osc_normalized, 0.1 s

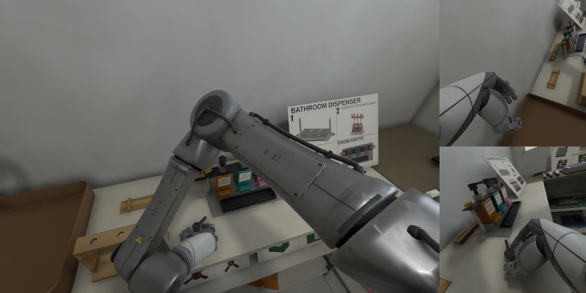R 450 -38 12, 73 7 -68, 1 -100 -10, 19, tips 14 26 134, 17 76 135, 7 47 79, -11 44 69. L 546 415 328, 0 0 -100, -83 56 0, 40, tips 14 -23 134, 26 -79 135, 7 -79 135, -11 -43 71. Base. Head -16 39. Camera 137 -20 579, 75 -22 -62, -28 -96 0

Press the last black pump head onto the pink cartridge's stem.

[0.000, 0.000, 0.000, 0.000, 0.000, 0.000, 0.58, 0.000, 0.000, 0.000, 0.000, 0.000, 0.000, 0.000, 0.000, 0.000, 0.000, 0.000, 0.000, 0.000, 0.000, 0.000, 0.000, 0.000, 0.000, 0.22, 0.000, 0.000, 0.000, 0.000, 0.000, 0.000, 0.000, 0.000, 0.000, 0.000, 0.000, 0.000, 0.000, 0.000, 0.000, 0.000, 0.000]
